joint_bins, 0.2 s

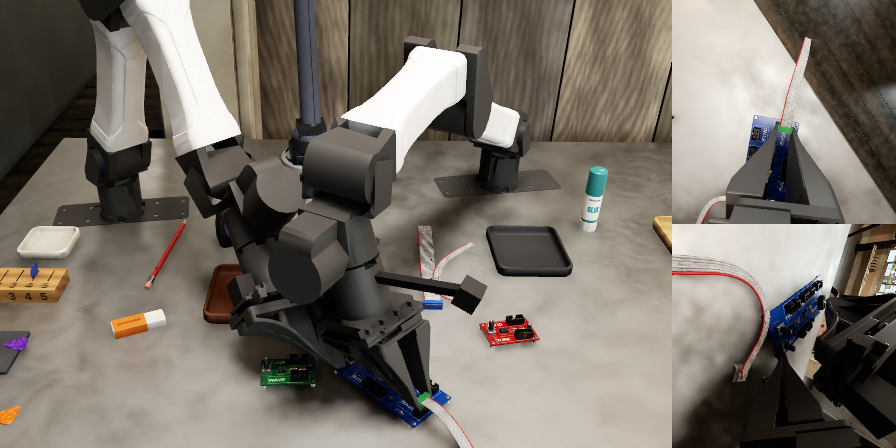R joints 33 19 131 -22 103 88, 456 -33 16, 76 24 -60, 50 37 78, 0. L joints 39 64 34 78 111 -108, 537 37 32, 28 23 -93, 56 -83 -4, 16. Camera 1047 -132 550, -85 14 -52, 16 99 0

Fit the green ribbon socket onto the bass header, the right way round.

128 128 128 128 128 128 0 128 131 124 129 128 129 22
